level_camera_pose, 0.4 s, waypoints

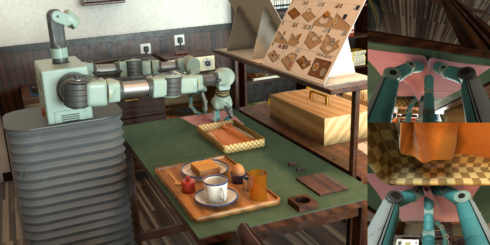R 121 684 2161, -9 94 33, -97 -15 18, 11, tips 0 -13 147, 13 7 147, -12 7 147. L 49 683 2340, 19 93 -32, 52 18 84, 19, tips 0 17 147, 15 -9 147, -15 -8 147. Base. Camera 702, -2 30 95, 100 6 0
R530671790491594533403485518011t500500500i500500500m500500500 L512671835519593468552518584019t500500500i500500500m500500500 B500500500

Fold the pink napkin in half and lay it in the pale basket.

R530671790491594533403484518000t500510499i492495500m508495500 L512672835519593467552519584004t500492500i493504500m508504500
